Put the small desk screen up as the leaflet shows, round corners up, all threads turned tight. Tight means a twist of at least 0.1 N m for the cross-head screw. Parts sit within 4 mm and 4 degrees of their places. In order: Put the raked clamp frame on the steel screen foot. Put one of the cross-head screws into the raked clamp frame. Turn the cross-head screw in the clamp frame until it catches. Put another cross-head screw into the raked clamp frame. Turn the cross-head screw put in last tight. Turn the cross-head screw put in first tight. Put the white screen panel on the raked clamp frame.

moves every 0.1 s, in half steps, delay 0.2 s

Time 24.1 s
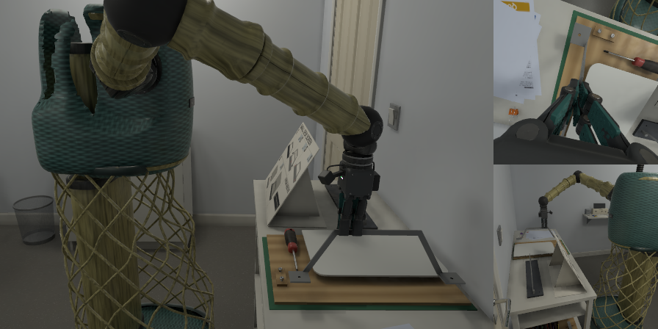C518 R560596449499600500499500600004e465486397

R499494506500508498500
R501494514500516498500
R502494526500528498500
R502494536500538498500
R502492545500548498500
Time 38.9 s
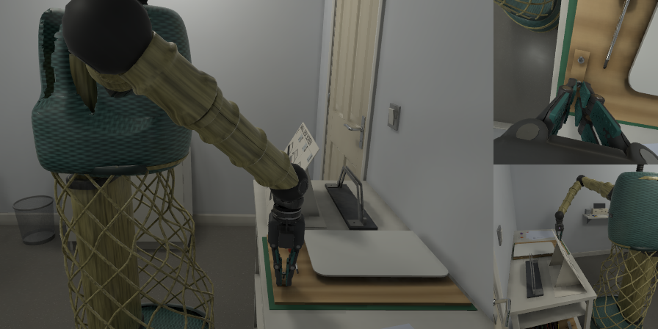C518 R526627453501600500600499492010e454494392

R582458561500504502500e594462544
R592458571500504500500e602464553
R595458575500504498500e597468556
R597458574500504498500
R595458575502504500500
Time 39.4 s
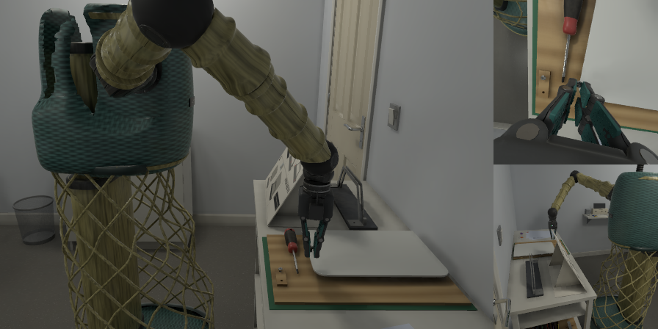C518 R548616469500600500599500488010e478485404

R595456575502504500500
R593458573
R586462573500504498500
R576464581
R562468592500502498500
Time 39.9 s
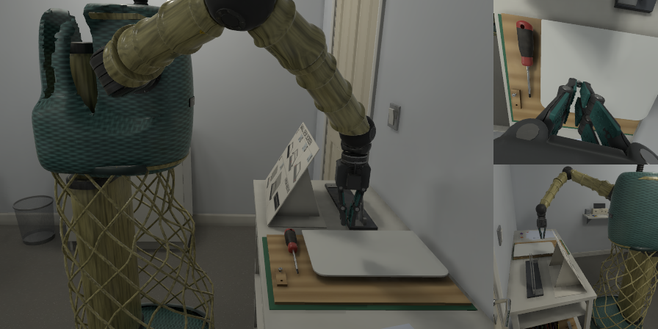C518 R573605490499600500599501485010e501479422

R541474606
R523480618
R512482622
R508484625
R506486624
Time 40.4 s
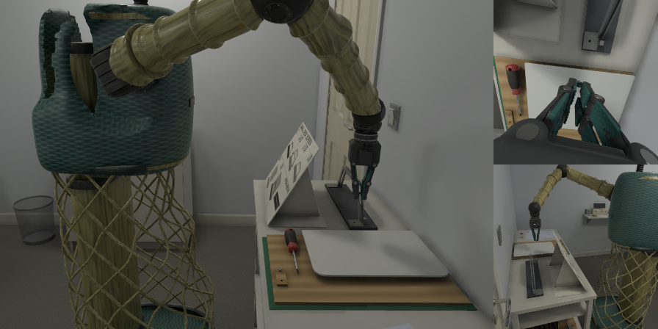C518 R583598519500600499599500484010e518475443

R505486622502502500500
R505486622
R504486624502502500500
R505488628502506500500
R503490629500510500500
